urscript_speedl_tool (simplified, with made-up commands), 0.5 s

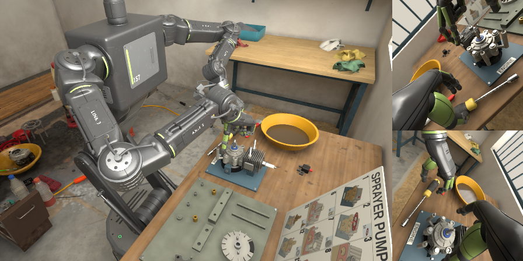R 121 524 652, 0 100 -1, 70 1 71, 96, tips 15 -12 123, 23 102 126, 6 106 125, -10 40 66, -22 39 59. L 124 583 820, 0 100 0, -75 0 66, 46, tips 15 -16 124, 24 -77 125, 7 -78 125, -10 -40 66, -21 -39 59. Base. Camera 1476, -1 60 80, 100 2 0

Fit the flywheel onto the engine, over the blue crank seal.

right: speedl(in_tool([-0.023, -0.025, -0.049, 0.01, 0.00, 0.40]), a=5)
right: rq_move(0)
right: set_thumb([0.000, 0.004, 0.002])
right: set_index([0.001, -0.002, 0.002])
right: set_middle([0.000, -0.004, 0.000])
right: set_ring([0.000, 0.000, 0.000])
right: set_little([0.000, 0.000, 0.000])
left: speedl(in_tool([0.000, 0.000, 0.000, 0.00, 0.00, 0.00]), a=5)
left: rq_move(132)
left: set_thumb([0.000, 0.000, 0.000])
left: set_index([0.000, 0.000, 0.000])
left: set_middle([0.000, 0.000, 0.000])
left: set_ring([0.000, 0.000, 0.000])
left: set_little([0.000, 0.000, 0.000])
set_base([0.000, 0.000, 0.000])
